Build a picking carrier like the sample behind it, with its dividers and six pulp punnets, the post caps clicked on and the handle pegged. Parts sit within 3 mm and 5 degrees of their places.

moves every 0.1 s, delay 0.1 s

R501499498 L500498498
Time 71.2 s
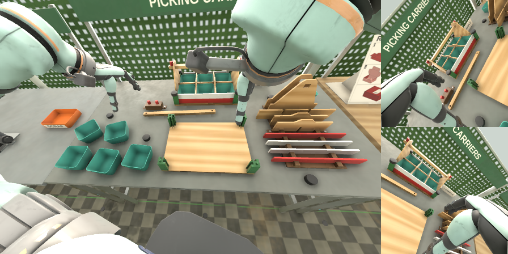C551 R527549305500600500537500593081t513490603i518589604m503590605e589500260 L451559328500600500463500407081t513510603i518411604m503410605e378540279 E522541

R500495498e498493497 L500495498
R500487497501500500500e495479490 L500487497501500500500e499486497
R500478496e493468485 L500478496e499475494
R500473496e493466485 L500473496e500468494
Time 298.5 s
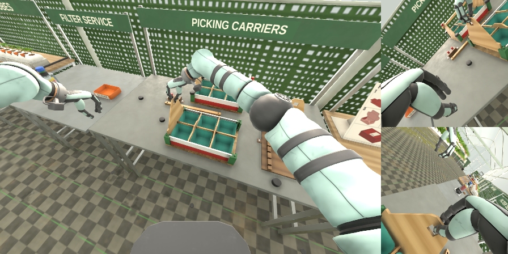C548 R483594375488599506402487513001t514533604i517547605m503545605e550555309 L412584343500600500467500406018t513476605i518445605m503446605e372542255 E500542

R501513497
R501506498
R502500498
hold
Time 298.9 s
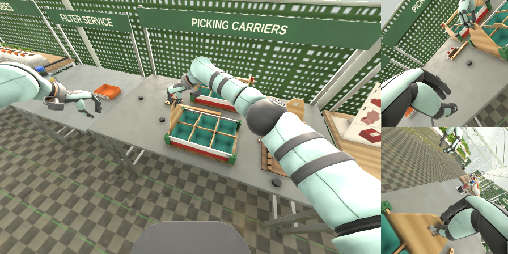C548 R483598375488599506402488513001t514533604i517547605m503545605e549557309 L412584343500600500467500406018t513476605i518445605m503446605e372542255 E500542

hold
Rt501510497i500494498m500497499
Rt500503499i500498499m500499499
Rt500499500i500501500m500501500
Rt500499500i500501500
Rt500499500i500502500m500502500
Rt500498500i500502500m500503500
Rt500495500i500505500m500507500
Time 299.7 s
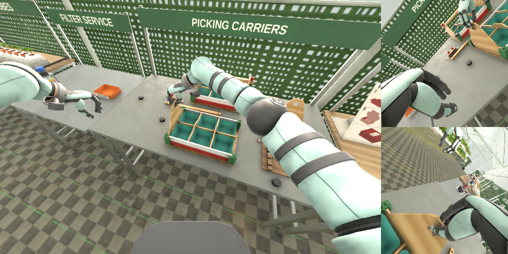C548 R483598375488599506402488513006t514530605i517550605m503547605e549557309 L412584343500600500467500406018t513476605i518445605m503446605e372542255 E500542

Rt499495500
Ri500502500
hold
Rt499500500
Ri501500500m501500500
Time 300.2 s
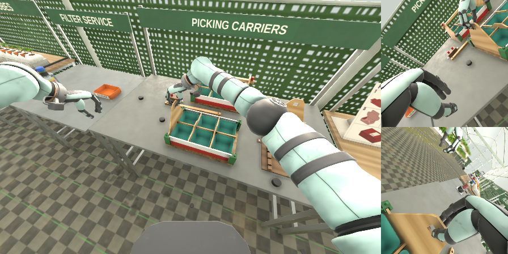C548 R483598375488599506402488513015t513526605i518553605m504553605e549557309 L412584343500600500467500406018t513476605i518445605m503446605e372542255 E500542

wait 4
R501499497
hold
R501498497
hold
hold
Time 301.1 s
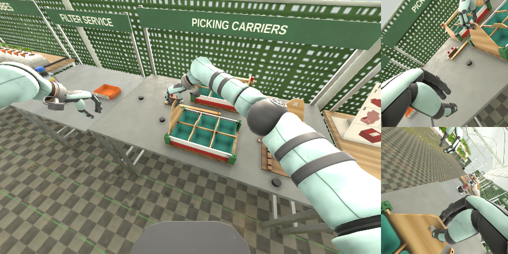C548 R483598374488599506402488513015t513526605i518553605m504553605e550557309 L412584343500600500467500406018t513476605i518445605m503446605e372542255 E500542

R502492498
R502484498
R501473497
R501466497e498480501
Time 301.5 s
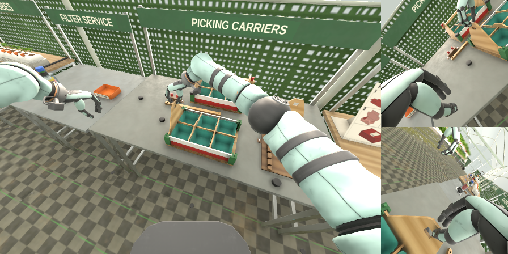C548 R483591374488599506402488513015t513526605i518553605m504553605e551554309 L412584343500600500467500406018t513476605i518445605m503446605e372542255 E500542

R502471498e496481500
R502480498
R501490498
hold
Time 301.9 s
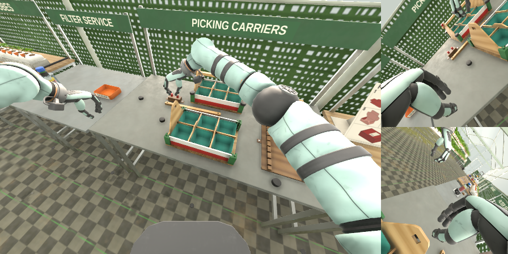C548 R483583374489599506402488513015t513526605i518553605m504553605e550548310 L412584343500600500467500406018t513476605i518445605m503446605e372542255 E500542

hold
hold
R502498497
B508502500
B521505500
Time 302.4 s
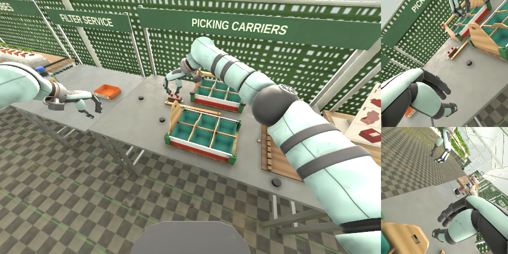C548 R483583374488599506402488513015t513526605i518553605m504553605e550548311 L412584343500600500467500406018t513476605i518445605m503446605e372542256 E500542

B534508500
B543510500
B547511500
B545511499
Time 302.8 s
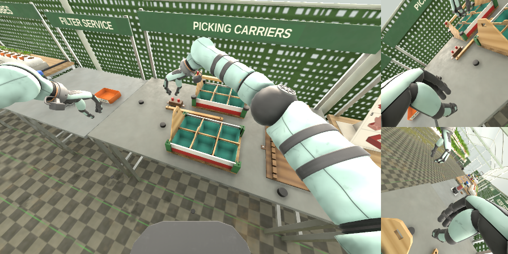C548 R483583375488599506402488513015t513526605i518553605m504553605e549548313 L412585344500600500467500406018t513476605i518445605m503446605e371543259 E500542

B537509499
B525506500
B511503500
hold
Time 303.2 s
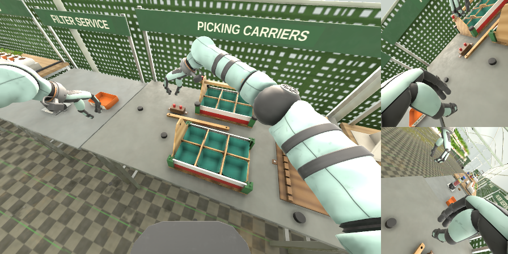C549 R483583373489599506402488513015t513526605i518553605m504553605e552548307 L412585342500600500467500406018t513476605i518445605m503446605e372541251 E500542

hold
hold
hold
hold
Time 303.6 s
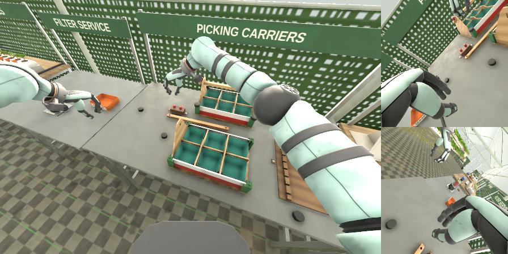C548 R483582375488599506402488513015t513526605i518553605m504553605e550548311 L412584344500600500467500406018t513476605i518445605m503446605e372542256 E500542

hold
hold
hold
hold
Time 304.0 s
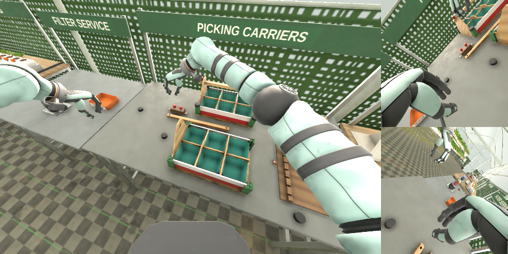C548 R483583374488599506402488513015t513526605i518553605m504553605e551548309 L412584343500600500467500406018t513476605i518445605m503446605e372542254 E500542

R509499497500503500500
R519500496500506499500
R534500494500510499500
R546500492499514499500
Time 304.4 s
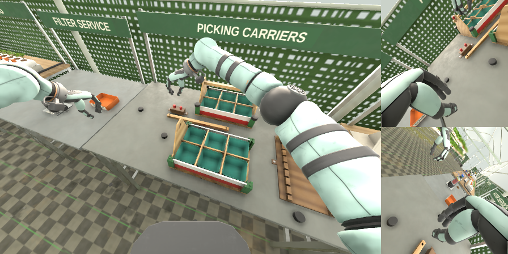C548 R489583373490599507403489520015t513526605i518553605m504553605e565549310 L412585343501600500467500406018t513476605i518445605m503446605e372542255 E500542

R551500490498515499500
R552500490498516499500e552493488
R553501491499517498500
R552500491499516498500
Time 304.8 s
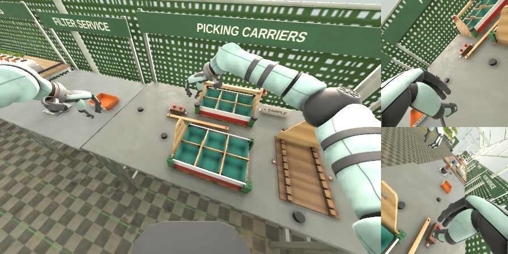C548 R511584370493599508410491543015t513526605i518553605m504553605e589546305 L412584343500600500467500406018t513476605i518445605m503446605e372542255 E500542

R552501491498516499500
R553501492497517499500
R553501492498517498500
R552501491498516498500
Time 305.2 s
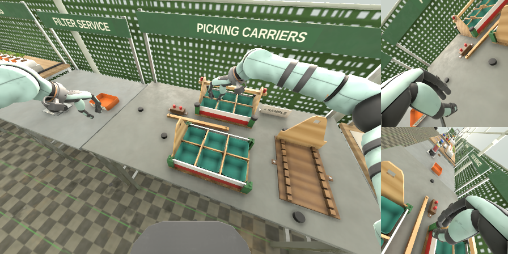C548 R534585367497600506424494565015t513526605i518553605m504553605e606543296 L412584343500600500467500406018t513476605i518445605m503446605e372542255 E500542

R552500491498516499500
R552500492498517499500e524490476
R552501492498517499500e522490475
R552501492498516499500e518493478
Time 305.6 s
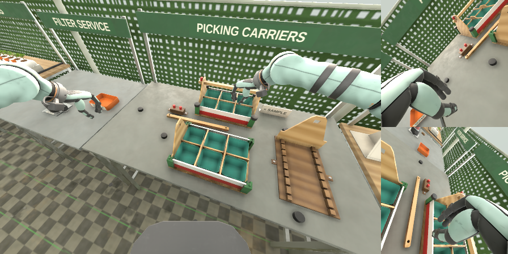C548 R557586364500600504444497583015t513526605i518553605m504553605e618539284 L412584343500600500467500406018t513476605i518445605m503446605e372542255 E500542

R552501492497516499500
R552501491497517499500
R552501492498517499500
R552501492498516500500
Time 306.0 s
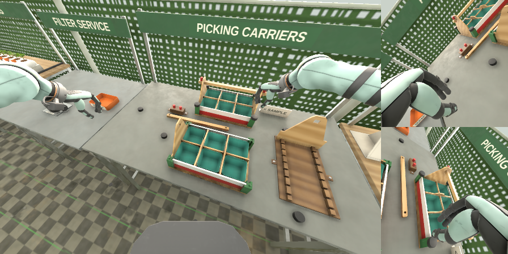C548 R581587360502600500467500594015t513526605i518553605m504553605e626536273 L412584343500600500467500406018t513476605i518445605m503446605e371542255 E500542

R552501492498516500500
R552501491498517499500
R552500492498517499500
R551501492498517500500
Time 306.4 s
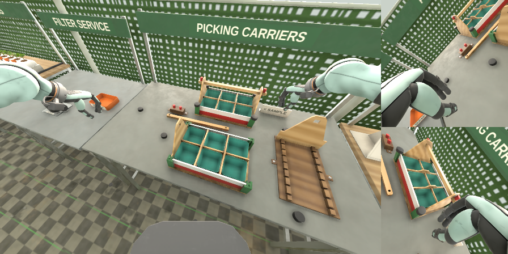C548 R604588357501600497492503600015t513526605i518553605m504553605e630535265 L412584343500600500467500406018t513476605i518445605m503446605e371542255 E500542

R551501492498517500500
R551500492498516500500
R551501491499516500500
R547501492499515500500
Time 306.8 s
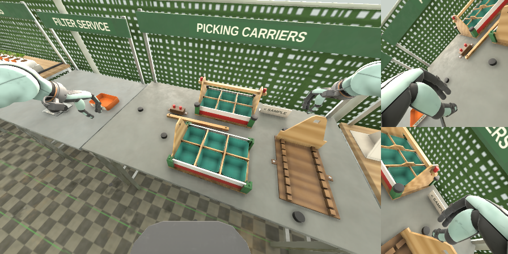C548 R627589354499600494517507598015t513526605i518553605m504553605e631535260 L412584343500600500467500406018t513476605i518445605m503446605e371542255 E500542

R536500494499512500500
R522499496499508500500e499499502
R510499498e498496503
Re499500502
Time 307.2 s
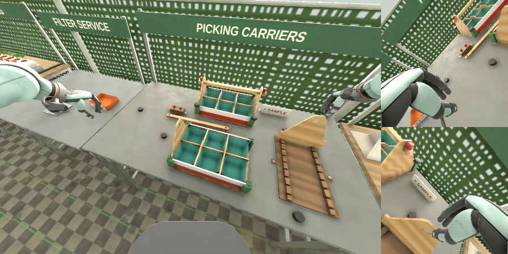C548 R641590352497600492533508594015t513526605i518553605m504553605e631534260 L412584344500600500467500406018t513476605i518445605m503446605e371542255 E500542

R499498499
hold
hold
hold
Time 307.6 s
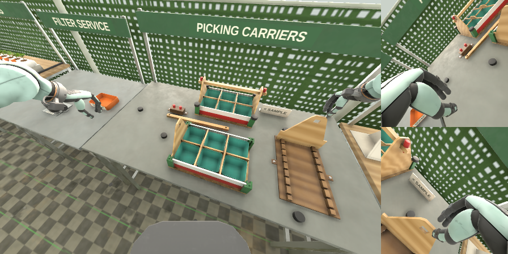C548 R641590352498600492533508594015t513526605i518553605m504553605e631534260 L412584343500600500467500406018t513476605i518445605m503446605e371542255 E500542

R498498499
R498499500
R498499500
hold
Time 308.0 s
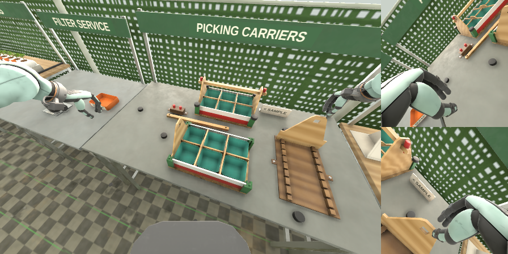C548 R641590352498600492533508594015t513526605i518553605m504553605e631534260 L412584343500600500467500406018t513476605i518445605m503446605e371542255 E500542

R500498499
R500498499
R500500499
R499506500
R499511501
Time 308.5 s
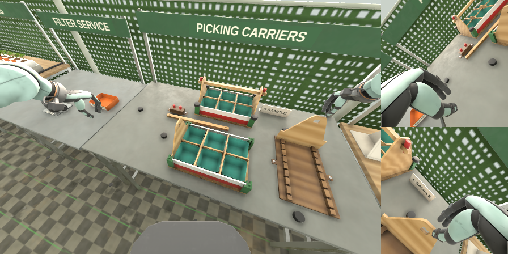C548 R641591353498600492533508594015t513526605i518553605m504553605e631535261 L412584343500600500467500406018t513476605i518445605m503446605e371542255 E500542

R500513501500501500500
R500513500
R499511499
R499507499
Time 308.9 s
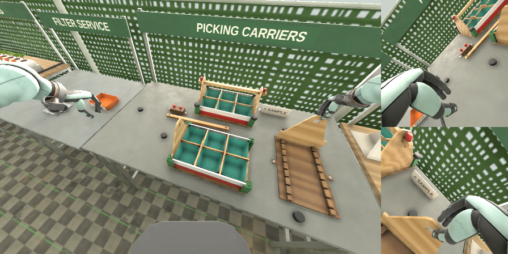C548 R640597353497600492533508594015t513526605i518553605m504553605e631537262 L412584343500600500467500406018t513476605i518445605m503446605e371542255 E500542

R500503499
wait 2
Rt500503500i500499500m500498500
Rt500506500i500495500m500495500
Rt500506500m500495500
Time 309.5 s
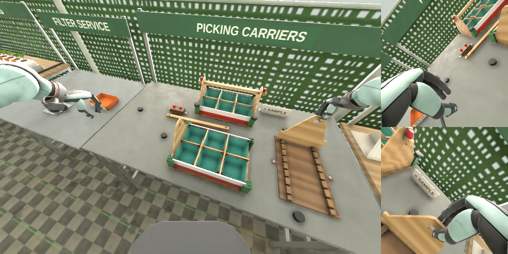C548 R640599353497600492533508594013t513527605i518553605m504552605e631537262 L412584343500600500467500406018t513476605i518445605m503446605e371542255 E500542

Rt500506500i500495500m500495500
Rt500505500i500495500m500495500
Rt500501499i500495500m500495500
Rt500504498i500498499m500499499
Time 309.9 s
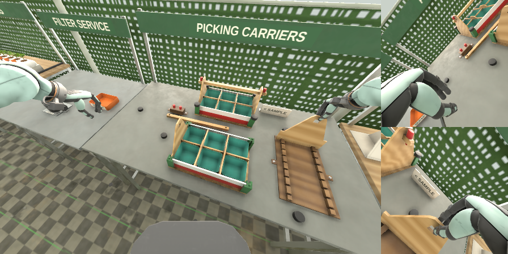C548 R641599353497600492533508594003t513531606i518547606m504547606e631537262 L412584343500600500467500406018t513476605i518445605m503446605e371542255 E500542

Rt500510496i499496498m500498498
Rt501516495i499494497m500497498
Rt501517494i499492497m500496498
hold
Rm500495498
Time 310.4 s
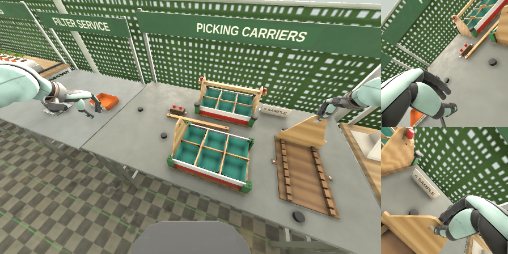C548 R640599353497600492533508594001t513532605i518546605m503547605e631537262 L412584343500600500467500406018t513476605i518445605m503446605e371542255 E500542

hold
hold
Rt503515495
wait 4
Rt502515494
hold
hold
hold
R500491499
R500483499
R499476499
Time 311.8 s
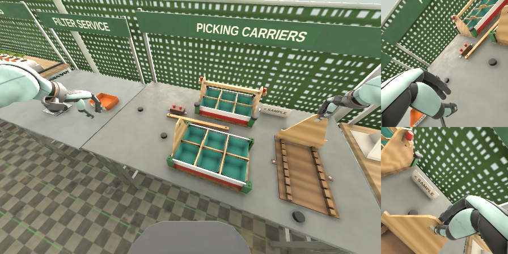C548 R641596353498600492533508594001t513533605i518546605m503547606e631536261 L412584343500600500467500406018t513476605i518445605m503446605e371542255 E500542

R498471499
R497466497500498500500
R493464495500496500500
R484473491501490500500
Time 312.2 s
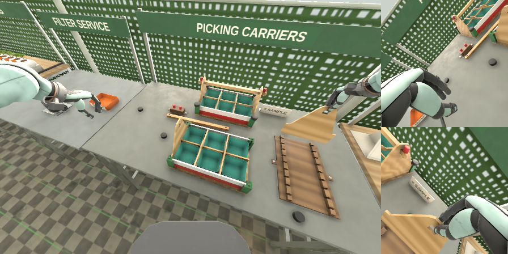C548 R639582352498600492531508595001t513533605i518547605m503547606e631533259 L412584343500600500467500406018t513476605i518445605m503446605e371542255 E500542

R475484487501485499500
R471491485501483499500
R470494485501482500500
R470495485501481500500
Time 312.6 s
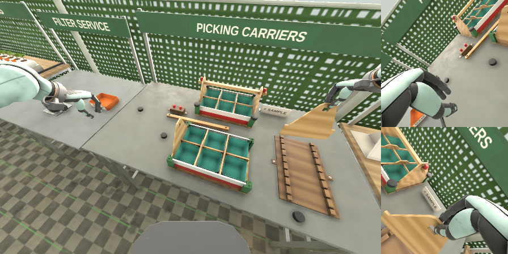C548 R627577347501600494506506600001t513533605i518547605m503547606e632530253 L412584343500600500467500406018t513476605i518445605m503446605e371542255 E500542

R470495484501481500500
R470494484501482500500
R470494485501482500500
R470495485501482500500
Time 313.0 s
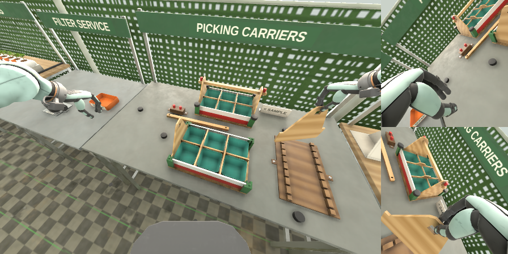C548 R614575340504600497478504597001t513533605i518547605m503547606e633528247 L412584343500600500467500406018t513476605i518445605m503446605e371542255 E500542

R470495484501482500500
R470495484501481501500
R470495484501481501500
R471495485501482501500
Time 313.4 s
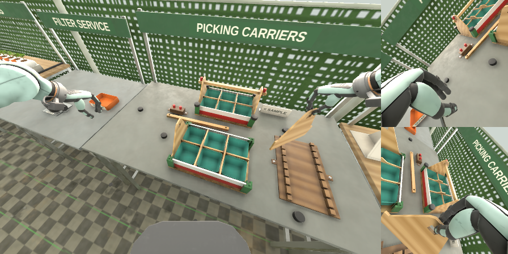C548 R601574334504600500452502587001t513533605i518547605m503547606e633527244 L412584343500600500467500406018t513476605i518445605m503446605e371542255 E500542

R471494485501482501500
R470494485501482501500
R470495485501482500500
R470495484501481501500
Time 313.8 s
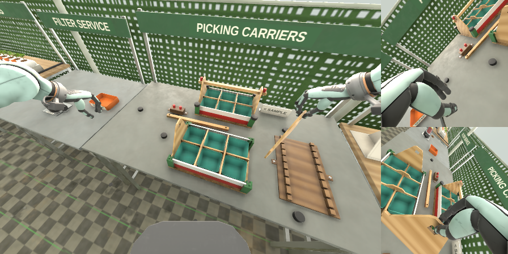C548 R588572328504600503430501571001t513533605i518547605m503547606e633526244 L412584344500600500467500406018t513476605i518445605m503446605e371542255 E500542

R471494484501481501500
R471494485501482501500
R471494485501482501500
R471495484501482501500
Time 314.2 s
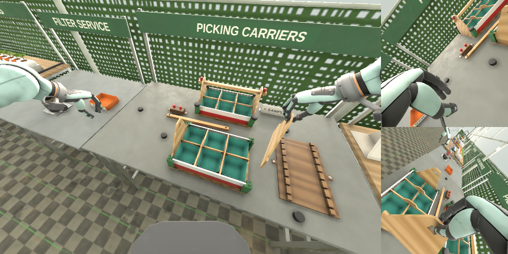C548 R575570321502600506412499548001t513533605i518547605m503547606e633526247 L412584344500600500467500406018t513476605i518445605m503446605e371542255 E500542

R472496485501483502500e498499511
R477504488500486501500
R483513490500489501500
R491517494500494501500
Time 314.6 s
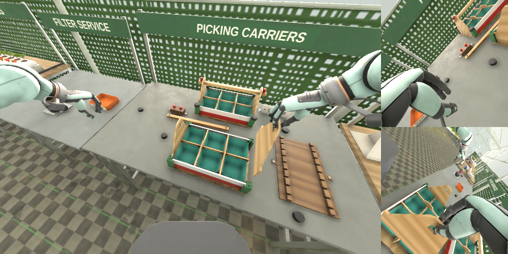C548 R565573316499600507404497528001t513533605i518547606m503547606e632527251 L412585344500600500467500406018t513476605i518445605m503446605e372542256 E500542

R498515498
R500508499
hold
hold
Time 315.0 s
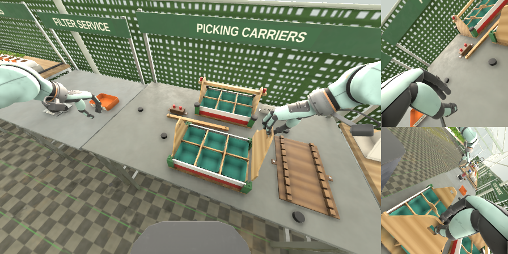C548 R564577316498600506403497526001t513533605i518547606m503547606e632528252 L412584344500600500467500406018t513476605i518445605m503446605e371542255 E500542

hold
R501501499501501500500
R501504498502502501500
R501504497
